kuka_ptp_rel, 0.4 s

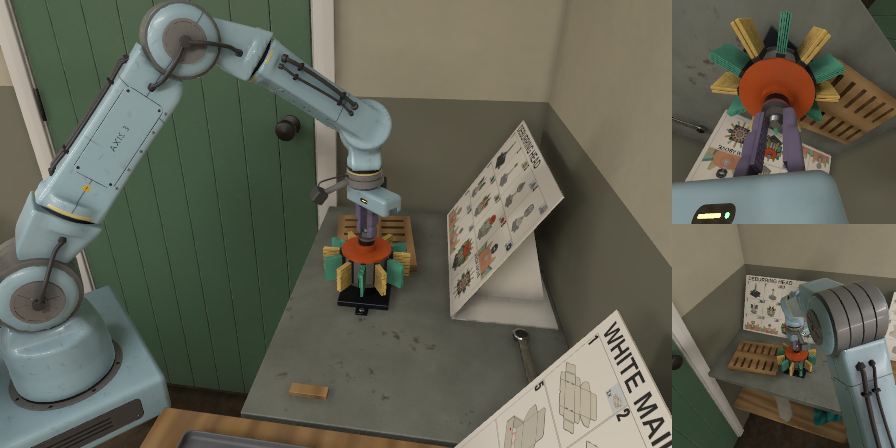R joints 5 34 -8 93 -11 62 -34, 593 -103 152, 0 0 -100, -3 100 0, 18. Torso joints 481. Camera 63 -749 606, 52 71 -47, 81 -59 -1

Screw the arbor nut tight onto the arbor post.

PTP_REL {A1 -7.91, A2 2.38, A3 -12.77, A4 -1.66, A5 8.49, A6 2.29, A7 40.68}
GRIP(0.0)
